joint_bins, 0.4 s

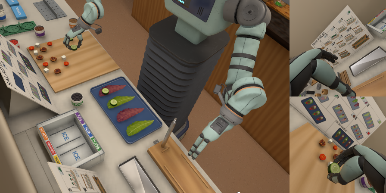R joints 35 75 -64 117 43 -74 114, 417 -345 93, 0 0 -100, 93 -37 0, 26, tips 13 20 104, 18 58 105, 3 59 105. L joints 34 27 24 102 73 -132 41, 507 401 286, 0 0 -100, -100 0 0, 81, tips 13 10 103, 18 -89 104, 3 -90 105. Torso joints 343. Base. Camera 963 445 908, -55 -34 -76, -68 71 17

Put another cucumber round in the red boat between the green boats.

151 63 121 125 145 56 155 36 128 128 128 128 128 128 128 128 128 128 128 128 128 128 128 128 255 128 128 128 128 128 128 128 128 128 128 128 128 128
